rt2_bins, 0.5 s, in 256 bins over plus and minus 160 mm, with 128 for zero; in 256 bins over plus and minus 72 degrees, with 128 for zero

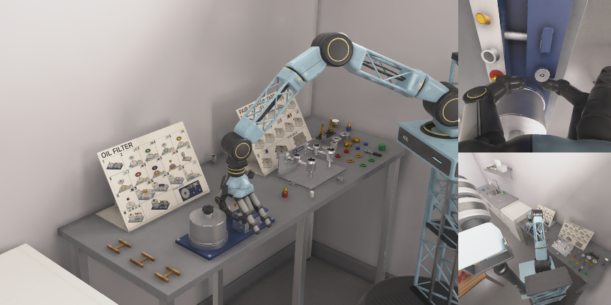R 864 -5 62, 0 1 -100, -53 85 0, 29, tips 0 -29 158, 30 124 158, 0 24 159, -30 122 159. Base. Camera 1492 1868 1209, -28 -87 -41, -95 30 1

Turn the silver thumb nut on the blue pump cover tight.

0 101 129 128 128 128 128 204 128 129 128 128 129 127 128 132 129 128 128 128 128 128 128
